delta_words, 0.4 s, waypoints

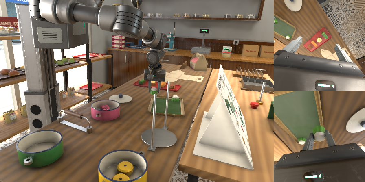R 107 340 1055, 5 96 29, -99 1 13, 38. L -6 61 1406, 0 100 -1, -21 1 98, 110. Camera 436, 1 31 95, 100 -3 0

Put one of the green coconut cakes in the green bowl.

R left 63 up 1 near 90 ccw 2 close 1 L away 1
